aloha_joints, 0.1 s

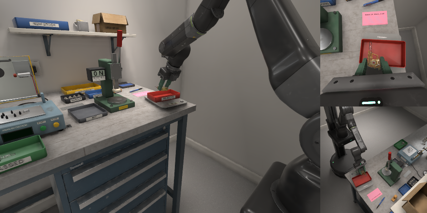R joints 10 47 68 7 37 -13, 733 -167 96, 48 -1 -88, -2 -100 0, 38. Torso joints 491. Camera 105 428 324, 69 -63 -37, -67 -74 2
[0.172, 0.829, 1.183, 0.119, 0.640, -0.227, 0.34, 0.491]

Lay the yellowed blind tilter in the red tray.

[0.193, 0.862, 1.147, 0.066, 0.638, -0.127, 0.27, 0.491]
